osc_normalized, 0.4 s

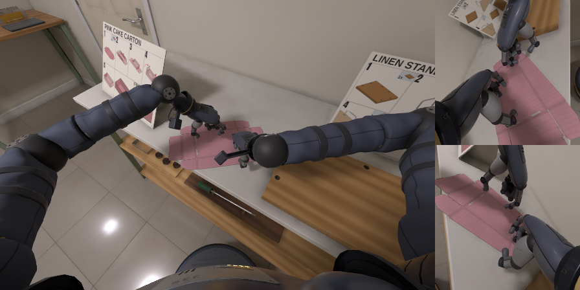R 439 -98 40, 8 1 -100, 99 15 8, 23, tips 16 21 106, 16 74 107, 6 43 74, -10 40 66, -22 39 59. L 520 -2 59, 5 0 -100, -8 100 0, 41, tips 15 -8 117, 15 -85 118, 6 -44 74, -10 -41 66, -22 -39 60. Base. Head -4 53. Camera 124 -5 517, 61 -4 -80, -7 -100 0

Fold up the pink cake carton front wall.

[0.007, 0.004, -0.077, 0.000, 0.000, 0.000, 0.53, 0.000, 0.000, 0.000, 0.000, 0.000, 0.000, 0.000, 0.000, 0.000, 0.000, 0.000, 0.000, 0.000, 0.000, 0.000, 0.002, 0.005, -0.120, 0.000, 0.000, 0.000, 0.14, 0.000, 0.000, 0.000, 0.000, 0.000, 0.000, 0.000, 0.000, 0.000, 0.000, 0.000, 0.000, 0.000, 0.000, 0.000, 0.000, 0.000, 0.000, 0.000, 0.000]
